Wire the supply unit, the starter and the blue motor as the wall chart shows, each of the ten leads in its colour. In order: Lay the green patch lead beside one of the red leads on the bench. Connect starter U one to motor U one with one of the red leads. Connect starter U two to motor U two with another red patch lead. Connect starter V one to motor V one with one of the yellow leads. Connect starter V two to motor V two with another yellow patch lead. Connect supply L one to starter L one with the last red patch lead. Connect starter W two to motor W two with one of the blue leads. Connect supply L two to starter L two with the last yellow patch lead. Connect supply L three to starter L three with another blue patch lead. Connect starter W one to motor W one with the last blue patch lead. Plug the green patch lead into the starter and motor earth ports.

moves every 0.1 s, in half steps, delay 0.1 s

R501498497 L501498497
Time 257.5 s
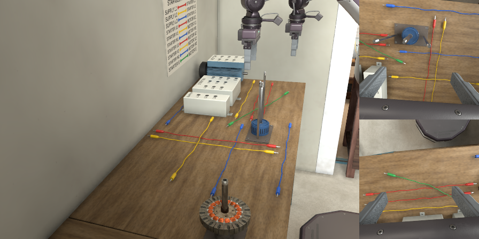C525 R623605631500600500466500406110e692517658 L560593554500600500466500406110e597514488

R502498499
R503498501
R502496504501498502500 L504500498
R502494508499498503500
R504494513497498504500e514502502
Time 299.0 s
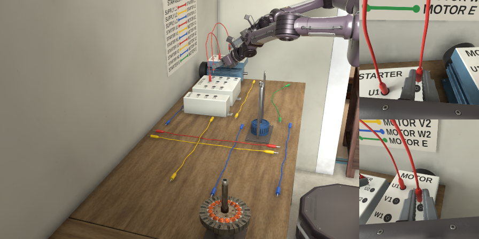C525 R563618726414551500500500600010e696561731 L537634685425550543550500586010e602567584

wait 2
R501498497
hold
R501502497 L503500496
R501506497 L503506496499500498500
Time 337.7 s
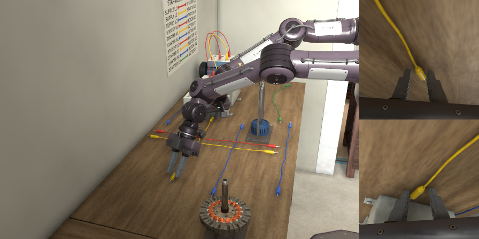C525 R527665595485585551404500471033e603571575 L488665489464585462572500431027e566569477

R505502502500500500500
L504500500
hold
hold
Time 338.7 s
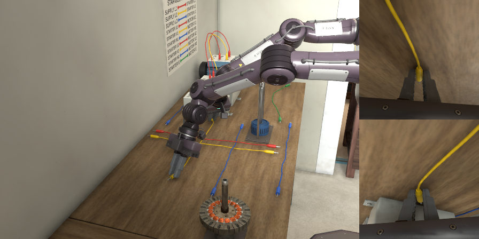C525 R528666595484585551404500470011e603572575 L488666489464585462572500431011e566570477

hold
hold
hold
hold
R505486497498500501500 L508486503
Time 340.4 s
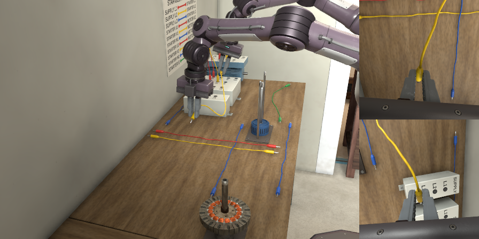C525 R539610596473596506412473539011e630538613 L508622517495600507590508458011e570544463

R519432506481536525500 L529450537530484492500
R511454504489526519500 L519468526520488495500
R505470502495514512500 L512480514512494497500
R503486501497506504500 L505490506506498499500
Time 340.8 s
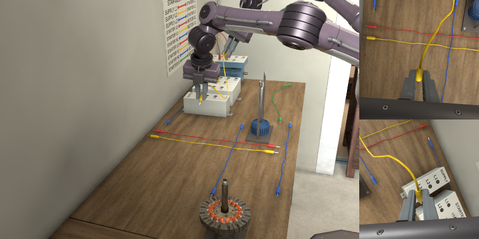C525 R543596597457590501431466564011e643536623 L514611524498596526595510470011e571541453

R502496499498502501500
hold
L504498498500500500500
hold
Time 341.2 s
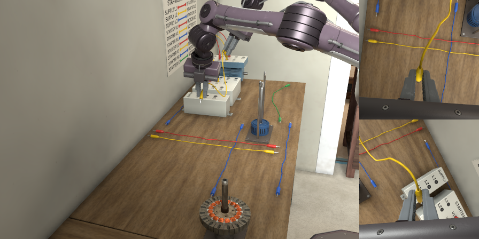C525 R543594597454589501435466568011e644536623 L515610526499595530595510472011e571541452

hold
L504502498
R501498497
hold
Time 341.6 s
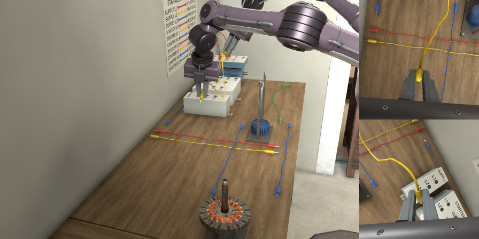C525 R543594597454589501435466568011e644536623 L515610526499595530595510472011e571541452

hold
hold
B500497500
B500490500
R503500501 L503498501 B500479500
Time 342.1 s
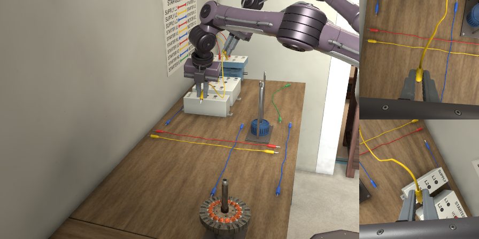C525 R543593597454589501435465567011e644536624 L515610526499595530595510472011e571541452

B501469499
B501459499
B501451499
B501445499
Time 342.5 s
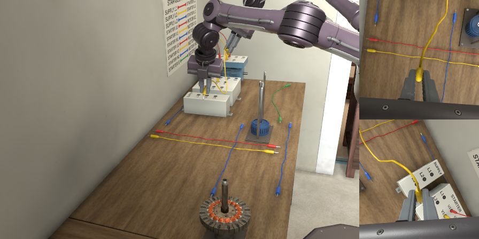C525 R547594609454589501435465568011e649537636 L519610538499595530595510472011e575541465

B501442499
B501440499
B502440499
B502441499
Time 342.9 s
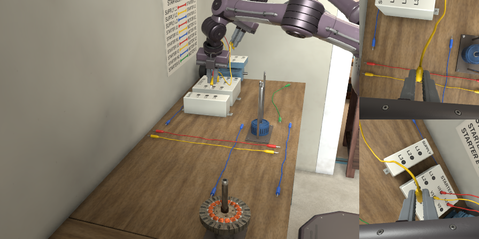C525 R554594631454589501435466568011e657536660 L526610560499595530595510471011e583541489

B501445499
B501450499
B501459499
B500468500
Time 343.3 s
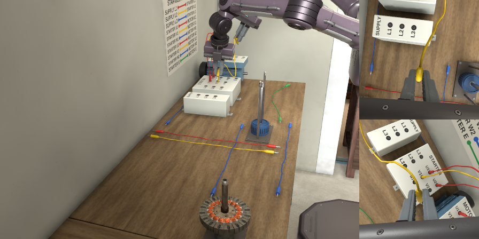C525 R564594658454589501435466568011e665536683 L535610587499596530595510471011e591541512

B500477500
B500488500
hold
hold
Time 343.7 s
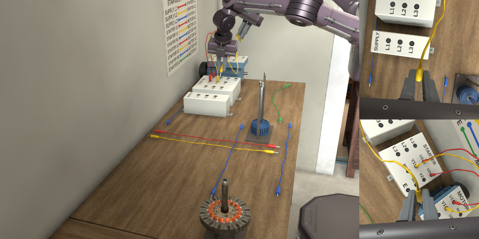C525 R567594668454589501435466568011e668536693 L539610597499595530595510471011e594541522

hold
hold
hold
hold
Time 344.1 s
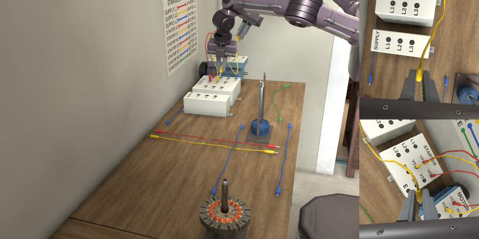C525 R567594667454589502435465568011e669536693 L539610596499595530595510471011e594541522

hold
hold
hold
R504500509496504502500 L506500513504494498500
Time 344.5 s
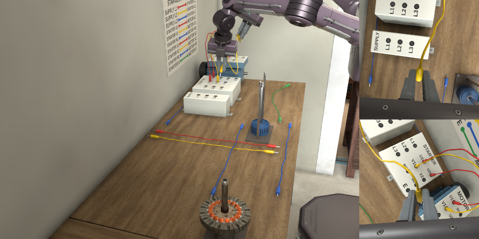C525 R567594668454589501435466568011e669536693 L539610597499595530595510471011e594541522

R506500522490508503500 L509500531509486496500
R511502541483516506500 L513504563517474494500
R514504560476524510500 L515506590523464493500
R515508573471528514500 L518508609529456495500
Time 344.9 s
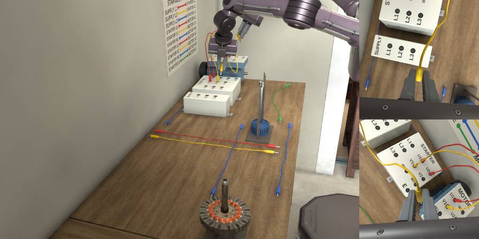C525 R568594672452588498441469575011e672539696 L540611604498593536598509482011e593544522

R516510579470528517500 L520508617532452498500
R516512579471528519500 L519510620536452500500
R513510576474528519500 L519512620535452503500
R512514574477526522500 L517514616534452506500
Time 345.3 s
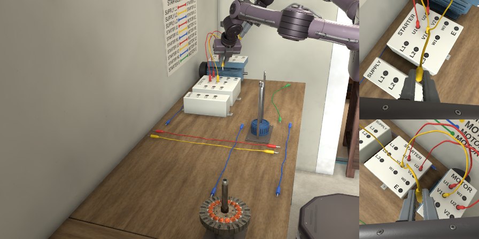C525 R571596689441580491462482591011e686550705 L543613629485583554598506518011e590554525

R511520573480524523500 L514518616533454508500
R508524572481524525500 L513524614530456512500
R507526570484524526500 L512528612529456515500
R506536566488522526500 L508536607526458516500
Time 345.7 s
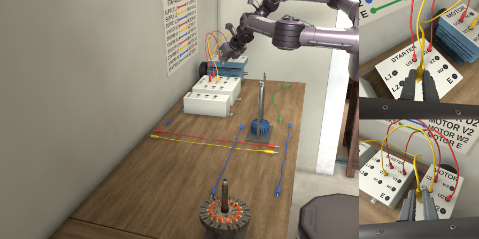C525 R573601706427567492482493598011e699561709 L546618655461568562586502552011e588564538

R502544559490518525500 L505544598522462518500
R500548545494514519500 L504550576517470516500
R497548530495510513500 L500552551512480512500
R495540513499506507500 L497540526505490506500
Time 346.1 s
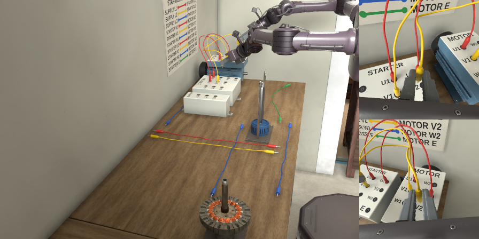C525 R573611720416554498497499600011e707568710 L548627677437552558568500573011e594575560

R496528502 L497526508502496504500
R498510496e491494500 L497512499
R503502496 L501504497
hold
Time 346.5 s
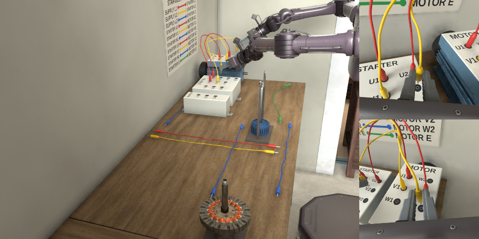C525 R572618722414551500500500600011e707569710 L547634681433549556564500577011e597579566

hold
hold
hold
R500496496 L500498496
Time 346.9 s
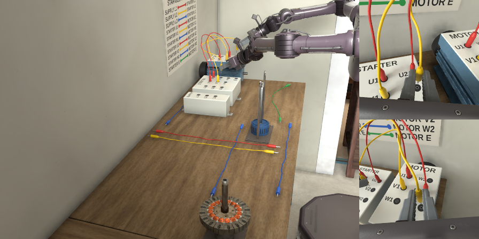C525 R572618722414551500499500600011e707569710 L547634681433549556564500577011e597580566

R499496494 L499498494
hold
hold
hold
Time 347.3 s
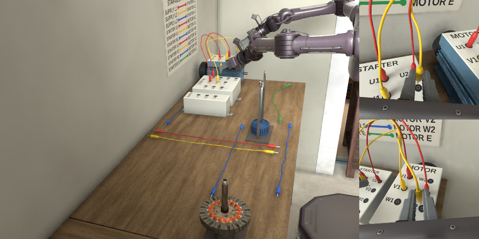C525 R572617722414551500499500600011e707569710 L547634681433549556564500577011e597580566

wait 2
R502502499 L503504496
R502510499499500498500 L504510498
R502514499500500496500 L502514499499500498500
R500516500500500496500 L502516499
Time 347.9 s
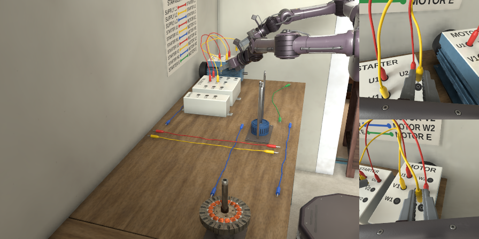C525 R572619722414551500499500600011e706569710 L547635681433549556564500577011e597580566

R502518499 L503518496
R503516496 L503518496
R503514496 L501514497
R501512497 L501512497
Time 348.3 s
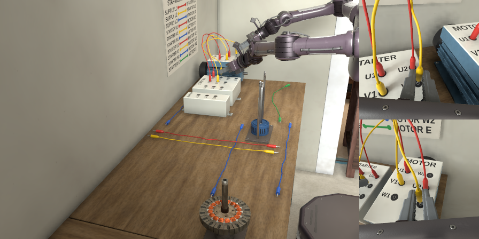C525 R572622722415553499499500600011e705569710 L547639681434550556564500577011e598582567

hold
hold
hold
R501514497 L503512496
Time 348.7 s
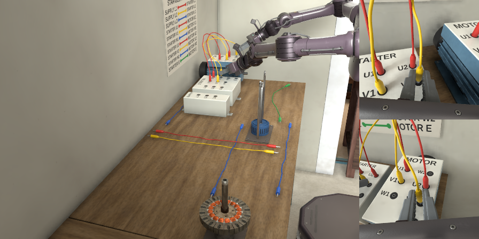C525 R572624722415553499499500600011e705570710 L547641681433549556564500577011e599583567

R503524496 L503522496
R503538496 L505530496
R505542496 L505528496
R505544496 L505528496
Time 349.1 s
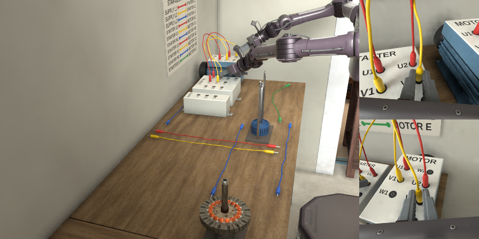C525 R572626722414551500500499600011e704570710 L547643681433548556564500577011e599584568

R503536496 L505530496
hold
R505534496
R503526496 L503524496
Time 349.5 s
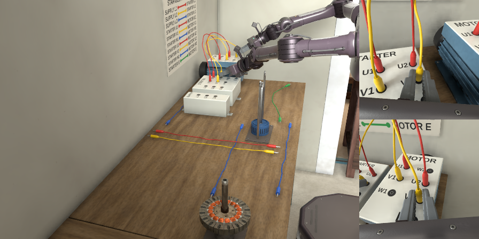C525 R572627722413549500500499600011e704571710 L547643681432546557564500577011e599585568

R503516496 L503518496
R503506496 L503512496
R501496497 L503506496
R501494497
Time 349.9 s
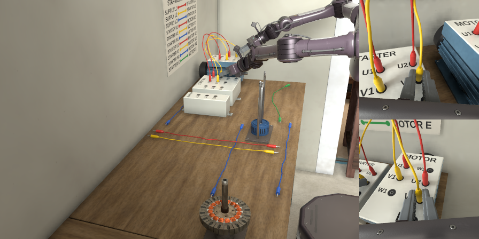C525 R572627722414551500500500600011e704571710 L547643681433548556564500577011e599584568

hold
hold
hold
L503506496500500500500
L503510496501500502500
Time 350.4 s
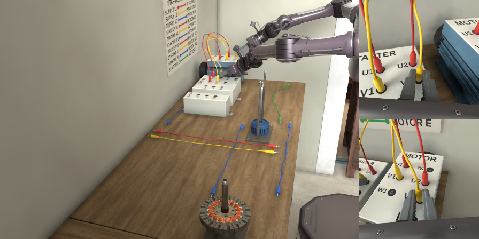C525 R572627722415553499499500600011e704570710 L547643681433549556564500577011e599584567

L504518494
L504528494
L504532494
L504534494
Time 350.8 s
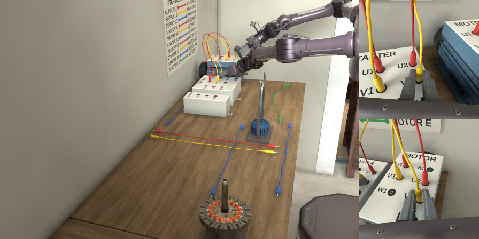C525 R572627722415553500500500600011e704570710 L547643681432546557564500577011e599584567

hold
L504524494
L505516496
L505510496e506494513
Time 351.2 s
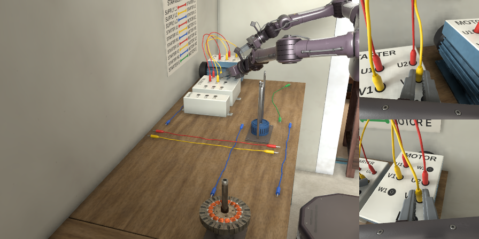C525 R572627722416554500499500600011e704570710 L547644681431545557564500577011e599585567

L505502496e504492509
L505496496
L505494496
hold
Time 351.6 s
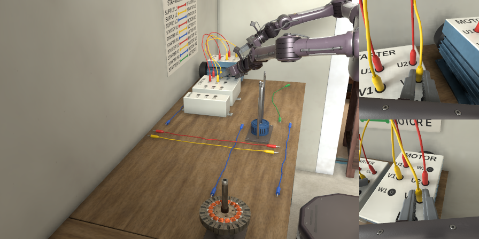C525 R572627722416554499499500600011e704570710 L546644681432548556564500577011e599584568

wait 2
R503496496501500502510 L505494496500500500523
L505496496
R501498497
R503502496 L504498494
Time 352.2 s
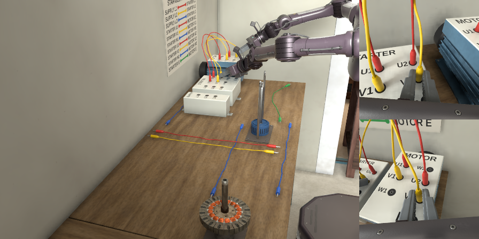C525 R572627722415553499499500600016e704570710 L546644681433548556564500577013e599583568

L500498496
R504498498 L501496497
R513488498500502500500 L509486491499500498500
R523476498501502497500 L520474477497502495500
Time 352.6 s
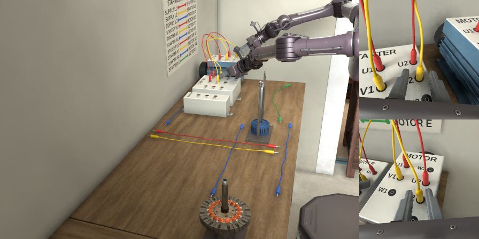C525 R572627722415553499499500600021e704570710 L547644681433548556564500577034e599583568

R544466499502506495500 L533460453492506484500
R557458499503512492500 L543450428484508472500
R564462500503518488500 L545444411479510461500
R565472501502520486500 L546446402474514452500
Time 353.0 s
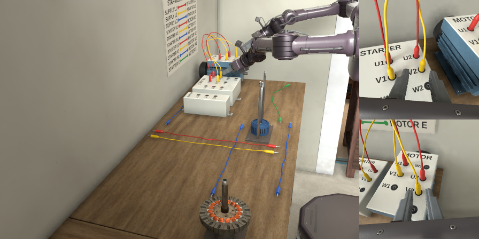C525 R581621723417556504505499600021e713570709 L553636672441559555567498574034e593578557

R555482502502518486500 L538458410474512452500
R542488504501516488500 L531468427479508457500
R528494502500510491500 L522480449485506469500
R518494500499506494500 L513488467490504480500
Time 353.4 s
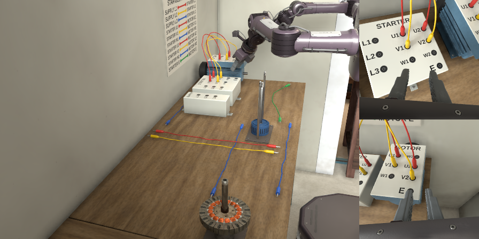C525 R592616723424563516518497598021e720571708 L561627654469583547570487570034e589571547

hold
L504498494
L503498496
hold
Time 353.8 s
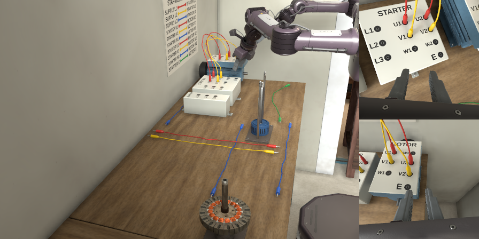C525 R595616724427566518520496598021e721571707 L563625650477587544570484569034e589570546

hold
B501505503
B502515508
B504525515
B505535521
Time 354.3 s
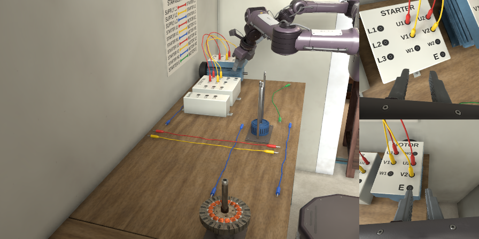C525 R592616721426566517519497598021e718571705 L562625647476587543570484570034e588570542

B507544526
B507551530
B508557533
B508562536
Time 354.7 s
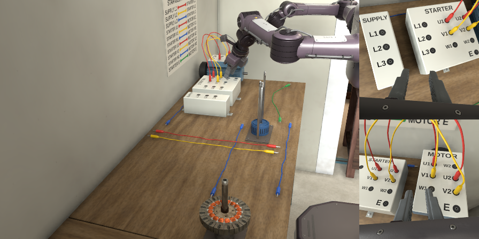C525 R575616699426566512513496599021e699571690 L549625623474587542565484574034e582570517

B509565538
L502498495500500500500 B508566539
B508566539
B508564538
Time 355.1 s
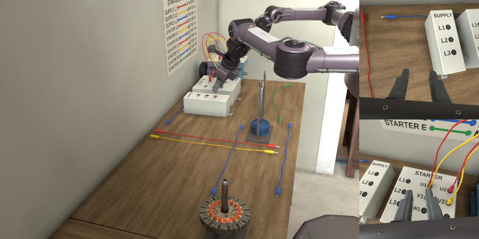C525 R550616660425566504502496600021e674571664 L533625582469587539556484581034e577570479

B508559535
B508554532
B507547528
B506539523
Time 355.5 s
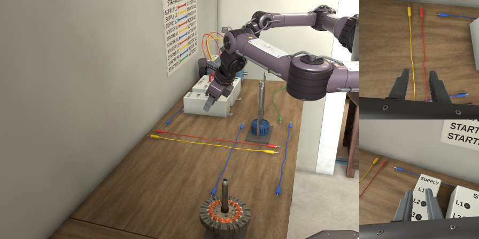C525 R527616613425566495490496599021e653571637 L520625533465587535546484587034e577570443

B504530518
B503521512
B502511506
hold
